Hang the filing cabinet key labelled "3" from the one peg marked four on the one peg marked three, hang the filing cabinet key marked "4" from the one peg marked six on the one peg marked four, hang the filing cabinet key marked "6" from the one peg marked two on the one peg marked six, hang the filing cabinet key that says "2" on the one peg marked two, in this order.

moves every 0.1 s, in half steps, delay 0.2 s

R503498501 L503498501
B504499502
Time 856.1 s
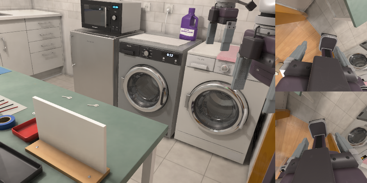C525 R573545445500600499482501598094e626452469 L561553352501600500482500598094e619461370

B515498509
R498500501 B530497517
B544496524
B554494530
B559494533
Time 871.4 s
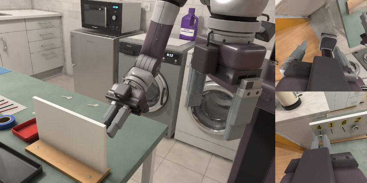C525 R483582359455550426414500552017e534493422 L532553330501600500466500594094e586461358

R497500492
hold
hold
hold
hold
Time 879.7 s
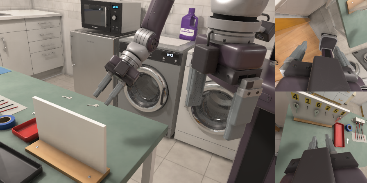C525 R475578394444570455417450525030e539479438 L533553330501600500466500594094e586461358

R487508549550464500500e488496508 Le500502500
R491504537534472497500e482494505 Le500504500
R492504532526476495500e475490502 Le500504500
R491502530524476496500
R489502531522478497500
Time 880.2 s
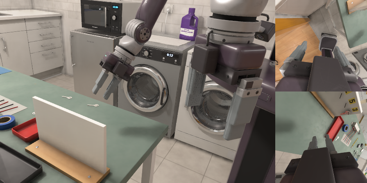C525 R473580407452584475420446473030e538477440 L532553330501600500466500594094e586461358

R492502527517480496500
R496502522513482494500
R494504521513482494500
R494502521513480494500
R496502522513480494500
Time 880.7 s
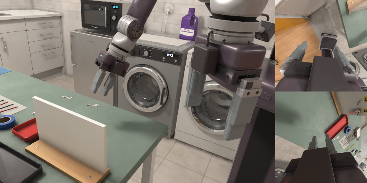C525 R471582414459589483426456449030e532475440 L532553330501600500466500594094e586461358

R496502522511482495500
R493506529516474492500
R487510549526456485500
R482518570532440479500
R480530581528436474500
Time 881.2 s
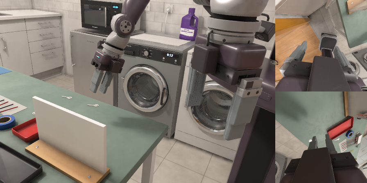C525 R469583419467594487435468431030e529477442 L533553330501600500466500594094e586461358

R482544574523440473500
R487560557515454476500
R494568538510468479500
R499560517506482487500
R501540504502492496500
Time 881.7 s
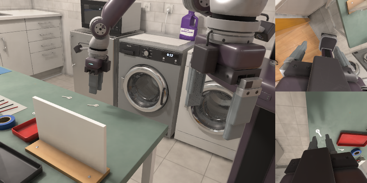C525 R464593437493600498475496403030e518489449 L532553330501600500466500594094e586461358

R503518501
hold
hold
R502498499500500500500
hold
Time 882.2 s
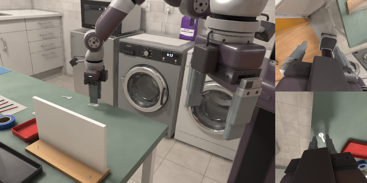C525 R464602439499600500484500401030e513498449 L532553330501600500466500594094e586461358

hold
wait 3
R502496499
hold
hold
hold
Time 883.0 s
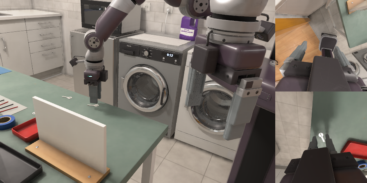C525 R464602439499600500484500401030e513498449 L532553330501600500466500594094e586461358

R499516503500500500491
R498530504500498500500
R499528503
R501516502
R501508502
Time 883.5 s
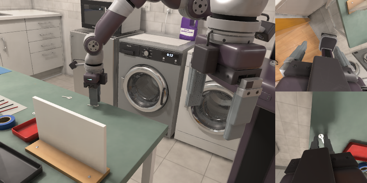C525 R463606439500600500484500401021e512500449 L532553330501600500466500594094e586461358

R503506501
R502504499
hold
hold
R502500499500500500489
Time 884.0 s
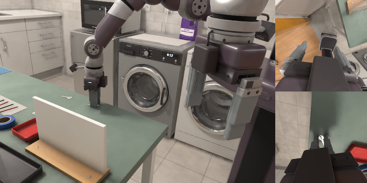C525 R463608439499600500485500401021e511503449 L533553330501600500466500594094e586461358

hold
hold
hold
R503500501500500500493
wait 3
R501486502
R500470500499502503500
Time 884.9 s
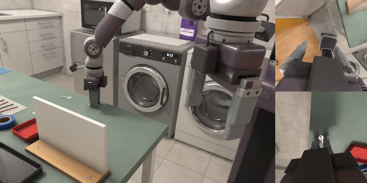C525 R463608439499600500485500401017e511503449 L532553330501600500466500594094e586461358

R500452500499508506500
R503442501497514509500
R502434499496520515500
R501432494493524519500
R504440485492530520500
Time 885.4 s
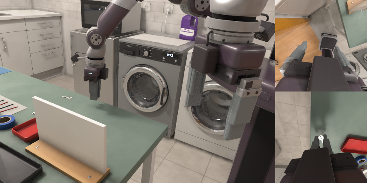C525 R463598439494600499477497403017e515495449 L532553330501600500466500594094e586461358

R504450478489534519500
R504464473486538522500
R504474471483540521500
R506482469480540521500
R506484469477538520500
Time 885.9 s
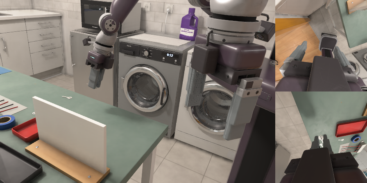C525 R464585434474596494451481415017e524481449 L532553330501600500466500594094e586461358

R507486467474536519500
R506486465472536516500
R507490464471536514500
R506492462470534516500e518504488 Le499498498
R508492461466532513500
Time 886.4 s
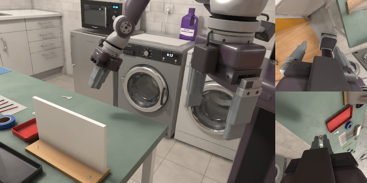C525 R464582426455588486431456443017e529476446 L532553330501600500466500594094e586461358

R508492461462530511500
R508492461460530508500
R506494462458528506500
R507494467457526504500
R507494467456524503500
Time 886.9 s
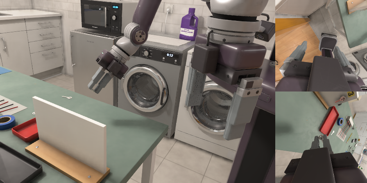C525 R466580416441576474425436482017e532477443 L532553330501600500466500594094e586461358

R507494467454520499500
R507494467453518495500
R505494468452516493500
R505496468453514491500
R505496468453510488500
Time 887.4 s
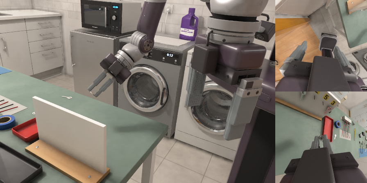C525 R467579407434563459426438524017e531480441 L532553330501600500466500594094e586461358

R503496469452508486500
R504496471454508485500
R503496472453506483500
R502496470455502482500
R500496471456500481500
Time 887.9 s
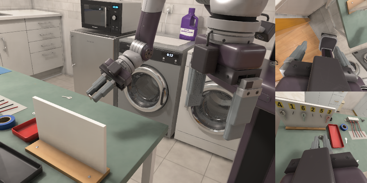C525 R468578398436549441423463552017e527485441 L532553330501600500466500594094e586461358

R498498465459498482500
R494500458461496485500
R485502452466492489500
R477504448471490493500
R476506453476490497500
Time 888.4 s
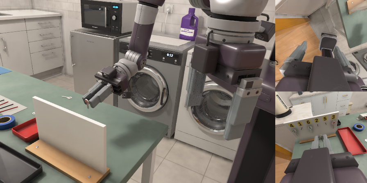C525 R466578388444533425419497559017e521494440 L532553330501600500466500594094e586461358

R479508461480492499500
R482506469488496501500
R484504477
R491500487
hold
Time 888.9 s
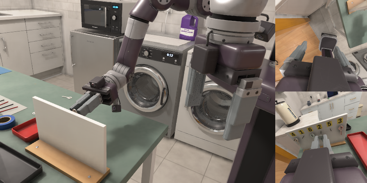C525 R461580377450521416415509552017e516506437 L532553330501600500466500594094e586461358

hold
hold
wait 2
R496500498
R493502493
R494500492
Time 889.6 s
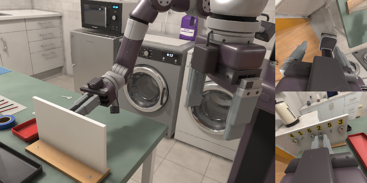C525 R460580376450521416416509553017e516507436 L532553330501600500466500594094e586461358

R498500497
R500500500
hold
hold
R503498501
R502498499
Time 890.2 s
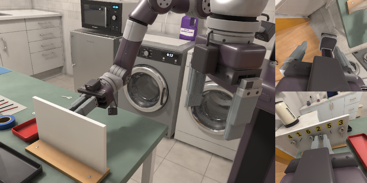C525 R458581374450521416416509553017e516508435 L532553330501600500466500594094e586461358

R499498496
R496500491
R494500487
R494502487
hold
hold
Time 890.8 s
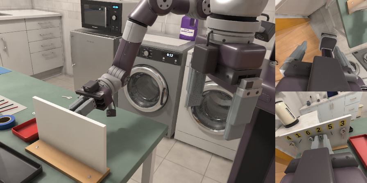C525 R457581372450521416415509553017e516509434 L532553330501600500466500594094e586461358

R501498502
hold
R501498502500500500513
hold
hold
hold
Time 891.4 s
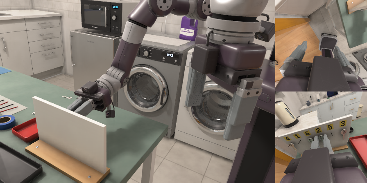C525 R456582371450521416416509553030e516510433 L532553330501600500466500594094e586461358

hold
hold
R504498502
R510494515
R519490528
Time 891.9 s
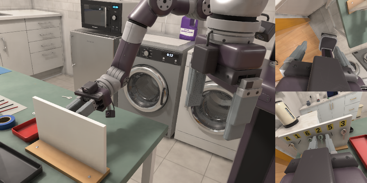C525 R456582371450521416416509553030e516510433 L532553330501600500466500594094e586461358

R528482546
R536474560
R543468572
R547468577
R541472564
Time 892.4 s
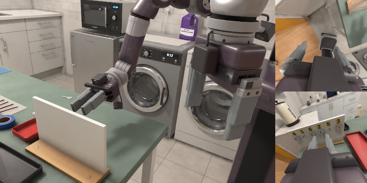C525 R463578382449522417416508553030e517504438 L532553330501600500466500594094e586461358

R528478546
R516488523
hold
hold
hold
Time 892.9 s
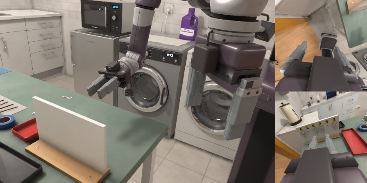C525 R471573395449522416416508553030e518496448 L532553330501600500466500594094e586461358

hold
hold
hold
hold
hold
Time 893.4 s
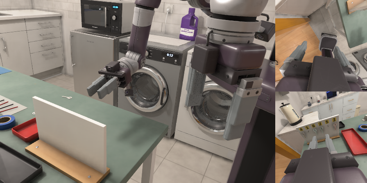C525 R471573395450521416416508553030e518496448 L532553330501600500466500594094e586461358

hold
hold
hold
hold
hold
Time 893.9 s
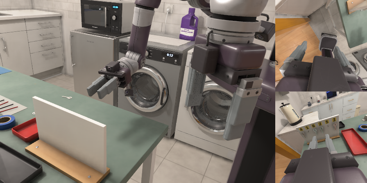C525 R471573395450522416416508553030e518496448 L532553330501600500466500594094e586461358

done
